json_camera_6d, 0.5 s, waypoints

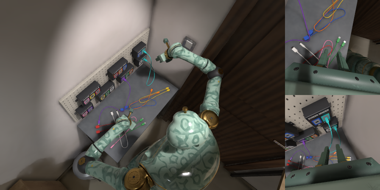R 115 -256 1176, -42 2 91, 76 -54 36, 23. L -76 185 1212, 21 5 98, 80 57 -20, 29. Base. Camera 2103, 11 -45 -89
{"right": {"position": [0.115, -0.256, 1.176], "rotation": [-0.495, -0.844, -0.206, 0.763, -0.536, 0.362], "gripper": 0.023}, "left": {"position": [-0.076, 0.185, 1.212], "rotation": [0.568, -0.820, -0.074, 0.797, 0.570, -0.200], "gripper": 0.029}, "base": [0.000, 0.000, 0.000]}

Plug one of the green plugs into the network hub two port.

{"right": {"position": [0.135, -0.163, 1.170], "rotation": [-0.365, -0.921, -0.140, 0.870, -0.390, 0.302], "gripper": 0.023}, "left": {"position": [-0.018, 0.188, 1.288], "rotation": [0.721, -0.680, -0.132, 0.625, 0.721, -0.299], "gripper": 0.029}, "base": [0.000, 0.000, 0.000]}
